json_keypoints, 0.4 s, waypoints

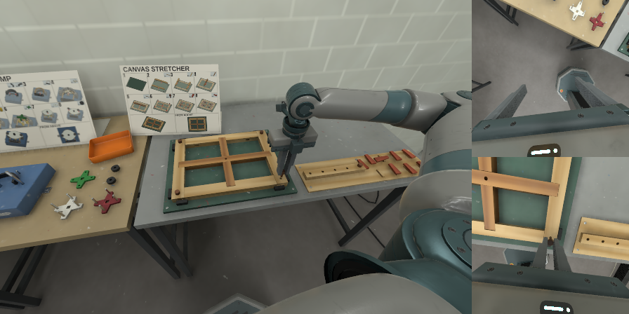R 433 -353 72, 0 0 -100, -26 -97 0, 15. L 341 434 302, 0 -1 -100, 28 -96 0, 128. Base. Head -25 46. Camera 127 -33 565, 63 -29 -72, -42 -91 0
{"right": {"points": [433.8, -353.1, 191.8, 437.9, -336.6, 71.8, 428.9, -370.1, 71.9]}, "left": {"points": [341.2, 434.1, 421.6, 361.5, 362.4, 301.9, 320.2, 504.6, 301.3]}, "base": [0.0, 0.0, 0.000], "head": [-0.435, 0.801]}

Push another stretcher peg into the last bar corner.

{"right": {"points": [434.8, -353.5, 189.3, 437.1, -337.5, 69.4, 429.2, -367.1, 69.3]}, "left": {"points": [341.1, 434.0, 421.7, 360.9, 362.2, 302.0, 320.5, 504.6, 301.4]}, "base": [0.0, 0.1, 0.000], "head": [-0.426, 0.806]}
